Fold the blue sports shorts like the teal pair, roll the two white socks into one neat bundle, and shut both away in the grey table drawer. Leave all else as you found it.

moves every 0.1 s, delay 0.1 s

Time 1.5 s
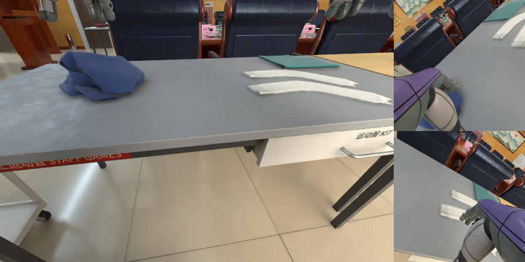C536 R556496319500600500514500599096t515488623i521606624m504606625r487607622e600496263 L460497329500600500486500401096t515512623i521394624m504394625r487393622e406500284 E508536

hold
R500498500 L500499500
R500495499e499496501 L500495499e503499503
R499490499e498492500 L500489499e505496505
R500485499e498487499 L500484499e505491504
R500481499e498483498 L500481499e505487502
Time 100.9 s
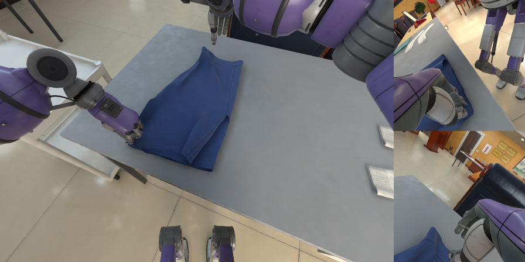C560 R518575387502599513518486597030t515524624i521569626m504569625r487569622e569530307 L454601308493600503407493536000t517458623i522446627m504452625r488453621e390558262 E500560

R496500468499489500500
R495501463499487500500
R495502461499487500500
R495502461498487499500
R494502462498487499500
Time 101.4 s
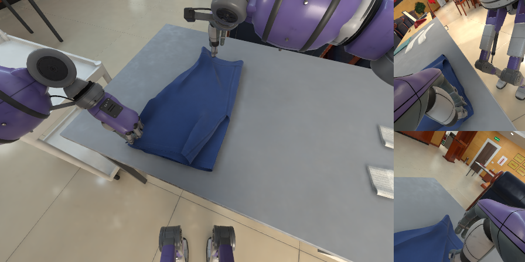C560 R516575369500599513497487599030t515524624i521569626m504569625r487569622e583531302 L454601308493600503407493536000t517458623i522446627m504452625r488453621e390558262 E500560

R494502462498487500500
R494503462498487500500
R493503462498487500500
R493503463498487500500
R492503464498487500500
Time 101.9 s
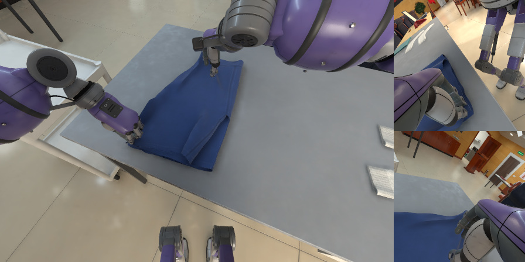C560 R512576349498599510473489596030t515524624i521569626m504569625r487569622e592532297 L454601308493600503407493536000t518458623i522446627m504452624r488453621e390558262 E500560

R492503463498486500500
R492504463499486500500
R492504464499486500500
R492504464499486500500
R491505463499486500500
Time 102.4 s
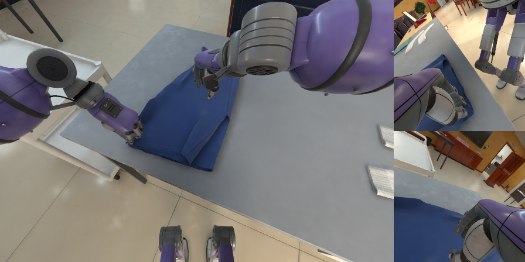C560 R507578328496600508449491585030t515524624i521569626m504569625r487569622e598533293 L454601308493600503407493536000t518458623i522446627m504453624r488453621e390558262 E500560

R491507464499486500500
R491508465499486500500
R490508464499486500500
R490509465500486500500
R491512466500485500500
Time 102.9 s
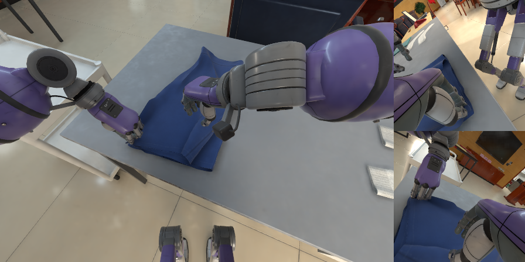C560 R502583307494600506426491567030t515524624i521569626m504569625r487569622e599537291 L454601308493600503407493536000t518457623i522446627m504453624r488453621e390558262 E500560

R491514469499484500500
R493516475499484500500
R494517481500485500500e501504499
R496524487500490500500
R497532493
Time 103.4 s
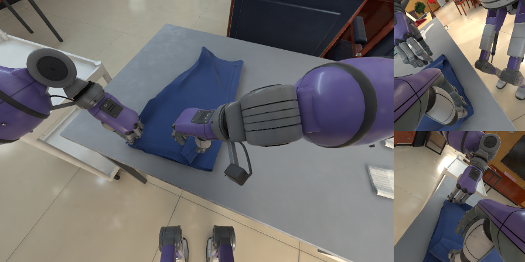C560 R498592296493600505412492547030t515524624i521569626m504569625r487569622e598541290 L454601308493600503407493536000t518457623i522446627m504452624r488453621e390558262 E500560

R498531496
R500522498500500501500
R500513499
R500505501500500500500
R500501501
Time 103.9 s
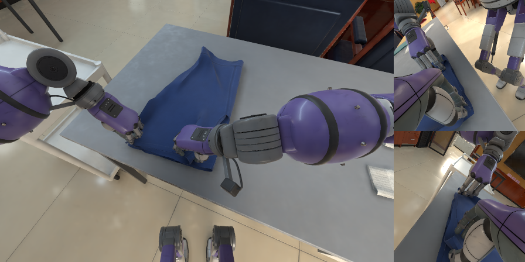C560 R498603295492600504412491547030t515524624i521569626m504569625r487569622e598549288 L454601308493600503407493536000t518458623i522446627m504452624r488453621e390558262 E500560

Rr500501500
hold
Ri500498500r500498500
Rt500504500i500494500m500496500r500494500
hold
Rt500504500i500494500m500496500r500494500
Rt500504500i500494500m500496500r500494500
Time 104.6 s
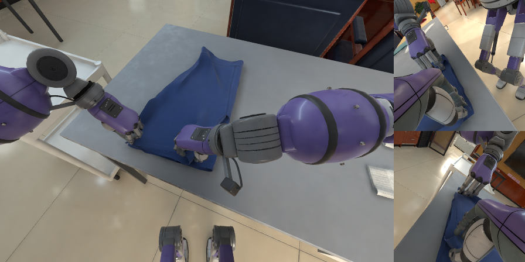C560 R498603295492600504412491547022t515528624i521564626m504565625r487564622e598549288 L454601308493600503407493536000t518458623i522446627m504452625r488453621e390558262 E500560

Rt500504500i500494500m500496500r500494500
Rt500504500i500494499m500495500r500494500
Rt500504500i500493499m500495500r500494500
Rt500504500i500494500m500495500r500494500
Rt500505500m500495500r500494500
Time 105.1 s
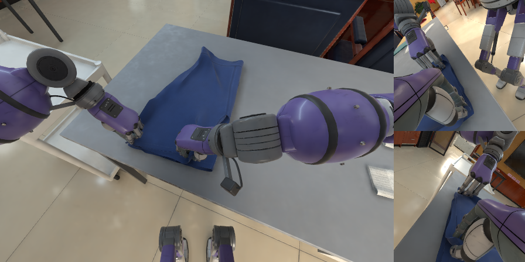C560 R498603295492600504412491547011t515532624i521556625m504560625r487555622e598549288 L454601308493600503407493536000t518458623i522446627m504452625r488453621e390558262 E500560

R500500500t500505500i500494500m500495500r500494499
Rt500506500i500493499m500495500r500494499
Rt500507499i500493498m500494499
Rt500508499m500494499
Rt500504499m500494500
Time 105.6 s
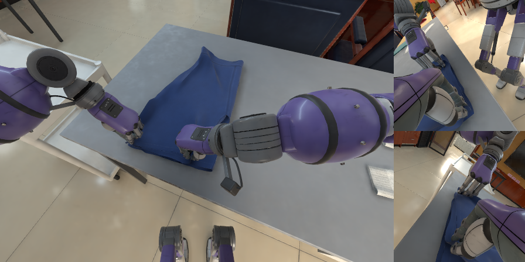C560 R498603295492600504412491547002t515534626i522549625m504553626r487548621e598549288 L454601308493600503407493536000t518458623i522446627m504452625r488453621e390558262 E500560

Rm500494500
Rt502518494i499493497m501496498
Rt504536485i497484492m501493494
Rt507549473i496476487m502489492
Rt507550471i496475485m501488492
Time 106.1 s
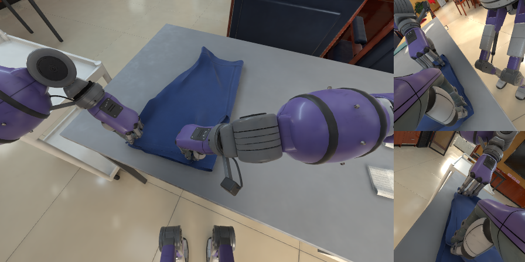C560 R498603295492600504412491547000t514536625i522547625m504549624r487547621e598549288 L454601308493600503407493536000t518458623i522446627m504452625r488453621e390558262 E500560

R500500501m502490495
hold
Rm500488493
R500501500
R500501501m499487493
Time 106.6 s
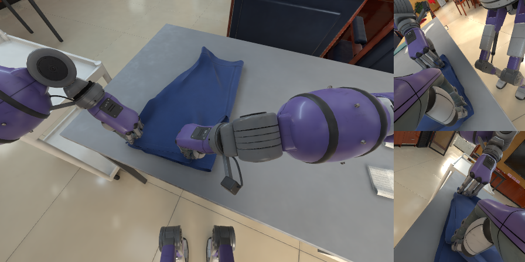C560 R498603295492600504412491547000t514539625i521549625m505550624r487547621e598548288 L454601308493600503407493536000t518458623i522446627m504452625r488453621e390558262 E500560

hold
R501500501
R501500501
R500500501
hold
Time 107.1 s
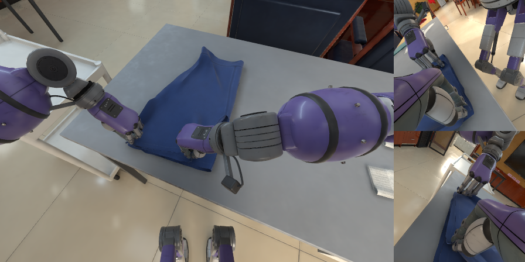C560 R498603296492600504412491547000t514539625i521549625m504549624r487547621e598548288 L454601308493600503407493536000t518458623i522446627m504452625r488453621e390558262 E500560

hold
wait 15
R500498500499498500500 L500499500
R501495500498496501500 L500497500
R502491500497494501500 L500494500
R503489500497491501500 L501493500
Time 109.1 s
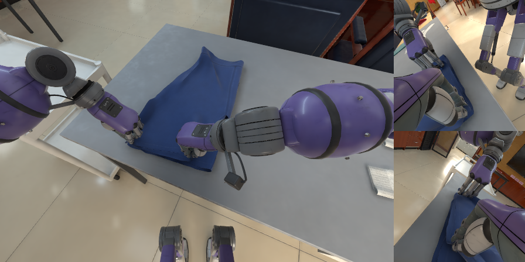C560 R498600296491600501410492542000t514539625i521549625m504549624r487547621e600545288 L454600308493600503407493536000t518458623i522446627m504452625r488453621e390558263 E500560

R504490500496489501500 L502494499
R505493499495489502500 L503495499
R507496497496490501500 L504497498
R510499496497492499500 L505500498
R511501495497493499500 L505501498
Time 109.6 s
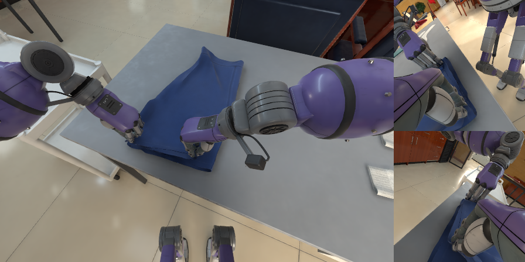C560 R502597294491599492403493523000t514540625i521549625m504549624r487547621e603535288 L456598307493600503407493536000t517458623i522446627m504452625r488453621e390558264 E500560

R511503495498493499500e505489497 L505502498
R509506495498494499500e501489500 L504505498
R507508496498496499500e498490502 L502507498
R504508498499497499500e500497501 L501507499
R502506499e499500501 L500506501
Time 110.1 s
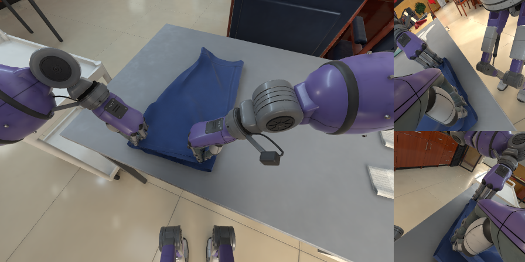C560 R506600292492599489401494515000t514540625i521549625m503549624r487547621e604531287 L458601306494600503407493536000t518458623i522446627m504452625r488453621e391559263 E500560

Re500502500 L499504501
hold
hold
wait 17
R502501499t507541475i497475486m501490494r500502501 L497501501t503464478i496530485m501510494r500498501
R503501499t504521490i499495497m501505499r499514503e500496500 Lt500484492i498511495m500495499r498486502
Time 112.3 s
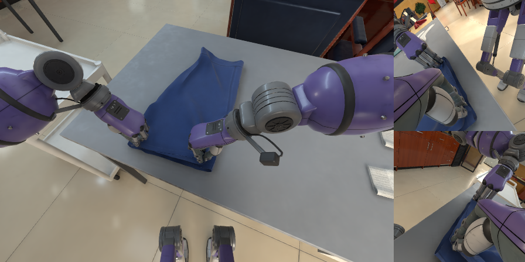C560 R506601292492599489401494515000t513540624i521550625m502549624r487548622e604531287 L458601306494600503407493536000t517457623i522445627m504452625r488452622e391559263 E500560

R504501498t502488500i500520502m501524502r497529502e500494500 L496501502t498516501i499483500m500476501r498468502
R504500498t502469501i500530501m501533502r500535501e501495499 L495500503t497533502i499472499m500465502r499468500
R503499498t501462501i499527499m502525501r501520499e501495499 L496499502t498539502i499473498m501470500r501480498
R503498499t500476500i500519498m501515499r502510498e501495499 L497498501t499523500m500484499r502490498
R503496500t500492499i500508498r501504498e500490500 L497496501t500507499i500495499m500496499r501495499
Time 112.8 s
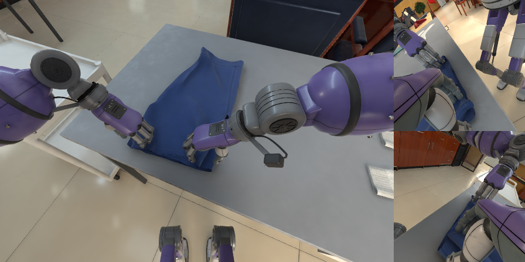C560 R508601291493599489401495515058t515509625i521582626m504582626r487581623e605529287 L456601307493600503407493536060t515491624i521416625m504416625r487418622e391559263 E500560

R503493501500501500500m500502500e500486500 L498493501
R502488502501503500500t500501500e502487498 L499488502
R502484503502506499500 L500484502
R501485505502507499500 L501485504499498500500
R501488508501508499500 L500488506499496499500
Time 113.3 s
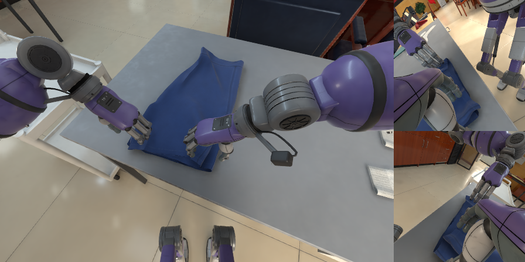C560 R509594293493599492403495523061t515509624i521585625m504584625r487585622e606523285 L456594308493600502406493535061t515491624i521416625m504416625r487415622e390557265 E500560

R502486512501511498500 L499486510500493498500
R503483516502514497500 L499482514500491498500
R503481518502515497500 L500480516500491498500
R502482518502515497500 L501481516499491498500
R502484518503515497500 L501483516499490498500e501493507
